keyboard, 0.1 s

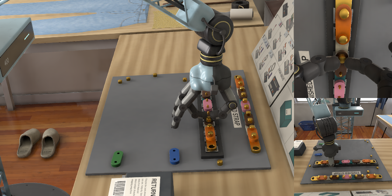R 116 706 1188, -7 100 1, -100 -7 6, 7, tips 0 -17 157, 30 95 176, 0 13 159, -30 94 176. Camera 1512, -4 47 88, 100 9 0

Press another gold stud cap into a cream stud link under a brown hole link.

> f3 x7
